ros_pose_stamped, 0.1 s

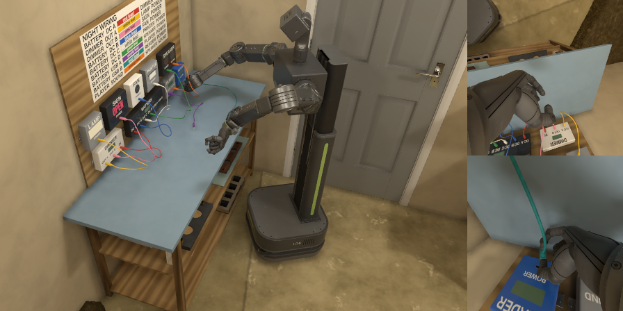R 517 -597 839, 27 -96 0, -1 0 -100, 5, tips 12 26 91, 24 48 91, 6 38 52, -8 36 46, -19 35 43. L 526 246 993, 98 8 -19, 19 1 98, 12, tips 14 -22 91, 14 -57 91, 5 -36 62, -8 -34 56, -18 -33 50. Base. Camera 714 1647 2120, -17 -75 -64, -98 20 3
right_pose: {position: {x: 0.5172, y: -0.5975, z: 0.8393}, orientation: {x: -0.102, y: 0.700, z: -0.701, w: 0.093}}
right_gripper: {position: 0.0048}
right_thumb: {thumb_x: 0.0124, thumb_y: 0.0260, thumb_z: 0.0906}
right_index: {index_x: 0.0240, index_y: 0.0485, index_z: 0.0914}
right_middle: {middle_x: 0.0056, middle_y: 0.0382, middle_z: 0.0524}
right_ring: {ring_x: -0.0083, ring_y: 0.0363, ring_z: 0.0462}
right_little: {little_x: -0.0188, little_y: 0.0350, little_z: 0.0425}
left_pose: {position: {x: 0.5255, y: 0.2459, z: 0.9929}, orientation: {x: 0.523, y: 0.565, z: 0.468, w: 0.433}}
left_gripper: {position: 0.0120}
left_thumb: {thumb_x: 0.0141, thumb_y: -0.0219, thumb_z: 0.0905}
left_index: {index_x: 0.0143, index_y: -0.0568, index_z: 0.0912}
left_middle: {middle_x: 0.0054, middle_y: -0.0364, middle_z: 0.0621}
left_ring: {ring_x: -0.0083, ring_y: -0.0336, ring_z: 0.0555}
left_little: {little_x: -0.0181, little_y: -0.0327, little_z: 0.0499}
base: {forward: 0.0000, left: 0.0000, turn_left: 0.000}

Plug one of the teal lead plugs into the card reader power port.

right_pose: {position: {x: 0.5169, y: -0.6118, z: 0.8401}, orientation: {x: -0.112, y: 0.700, z: -0.701, w: 0.080}}
right_gripper: {position: 0.0000}
right_thumb: {thumb_x: 0.0174, thumb_y: 0.0390, thumb_z: 0.0845}
right_index: {index_x: 0.0180, index_y: 0.0384, index_z: 0.0848}
right_middle: {middle_x: 0.0057, middle_y: 0.0382, middle_z: 0.0525}
right_ring: {ring_x: -0.0086, ring_y: 0.0362, ring_z: 0.0465}
right_little: {little_x: -0.0182, little_y: 0.0357, little_z: 0.0419}
left_pose: {position: {x: 0.5256, y: 0.2459, z: 0.9928}, orientation: {x: 0.523, y: 0.564, z: 0.469, w: 0.433}}
left_gripper: {position: 0.0119}
left_thumb: {thumb_x: 0.0143, thumb_y: -0.0225, thumb_z: 0.0904}
left_index: {index_x: 0.0138, index_y: -0.0568, index_z: 0.0912}
left_middle: {middle_x: 0.0054, middle_y: -0.0365, middle_z: 0.0620}
left_ring: {ring_x: -0.0084, ring_y: -0.0339, ring_z: 0.0552}
left_little: {little_x: -0.0180, little_y: -0.0328, little_z: 0.0498}
